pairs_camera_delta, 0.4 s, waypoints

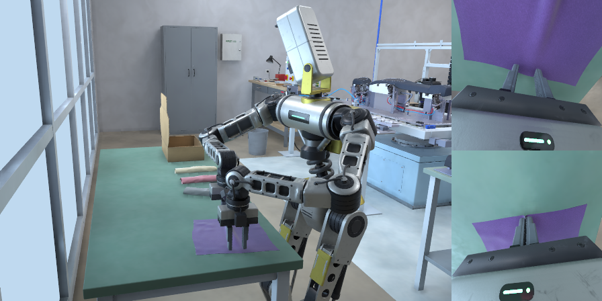R 0 233 1390, -2 97 24, 98 -3 20, 2. L 34 280 1177, -1 97 25, 98 -4 20, 33. Base. Camera 580, 2 -97 -25

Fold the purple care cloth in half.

R: position x=+0 y=+1 z=+0 grip=+1 | L: position x=+0 y=+2 z=+2 rotation rx=+0.3 ry=+0.9 rz=-0.4 | base forward=+0 left=+0 turn_left=+0.0
